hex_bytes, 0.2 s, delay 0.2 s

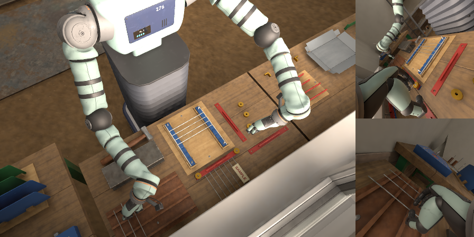R -167 982 57, 9 98 -15, -86 0 -51, 5, tips 14 26 90, 15 52 92, 5 36 63. L 320 903 372, 0 100 0, 94 0 33, 19, tips 14 -17 91, 14 -61 92, 5 -36 62. Base. Camera 1001, 0 90 43, 100 0 0

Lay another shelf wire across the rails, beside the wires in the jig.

801801817800800800EEE800800800800800800800800800800800800800800800C3D800800800800800800800800800800800800
